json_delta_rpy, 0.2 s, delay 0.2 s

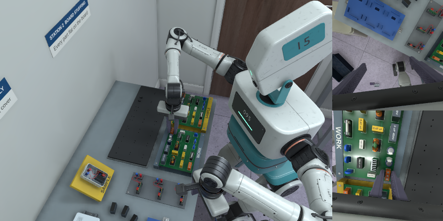R 369 -193 27, 0 0 -100, 82 -58 0, 19. L 436 251 190, 0 0 -100, 0 -100 0, 128. Base. Camera 659 508 1040, -23 -62 -75, -94 34 0

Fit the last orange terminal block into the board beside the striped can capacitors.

{"right": {"position": {"x": -0.2, "y": 2.3, "z": 28.8}}}
